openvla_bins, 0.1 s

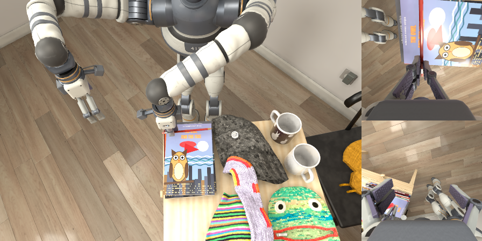R -282 -54 751, 10 47 88, -38 -80 47, 120. L -32 35 791, 10 47 88, 5 88 -47, 6. Camera 829, -10 -47 -88

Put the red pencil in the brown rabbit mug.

128 128 128 128 128 128 255 131 125 123 127 125 130 0
